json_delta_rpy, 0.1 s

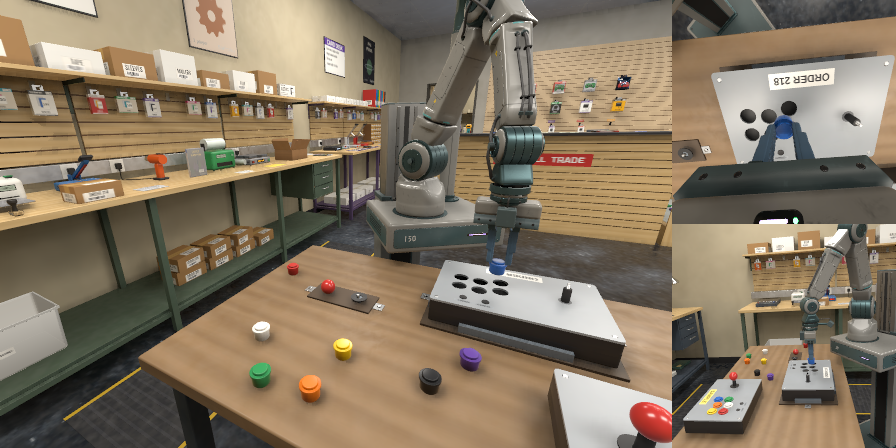R 398 42 126, 1 0 -100, 57 82 0, 23. Base. Camera 929 -352 391, -95 10 -31, 11 99 -2

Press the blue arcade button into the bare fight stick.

{"arm": {"position": {"x": -0.5, "y": 4.6, "z": -3.4}, "grip": 0.00}}
